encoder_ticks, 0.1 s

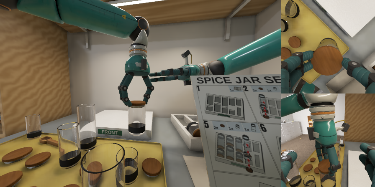R joints 113 84 -102 98 20 55 157, 516 -123 275, 0 99 -10, 100 -1 -1, 120, tips 0 -69 146, 12 68 147, -12 68 147. L joints 127 32 -83 79 -75 88 7, 508 -48 186, 0 2 -100, 40 -92 -2, 51, tips 0 33 144, 12 -34 146, -12 -35 146. Torso joints 395. Base. Camera 188 -13 237, 99 -14 -8, -14 -99 0
3330,3002,884,3165,2271,2678,3830,120,0,-69,146,12,68,147,-12,68,147,3493,2407,1100,2942,1192,3052,2131,51,0,33,144,12,-34,146,-12,-35,146,395,0,0,2048

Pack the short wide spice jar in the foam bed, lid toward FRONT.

3330,3002,884,3165,2271,2678,3830,120,0,-69,146,12,68,147,-12,68,147,3544,2390,1128,2876,1228,3113,2103,36,0,-5,128,12,-1,135,-12,0,135,395,0,0,2048
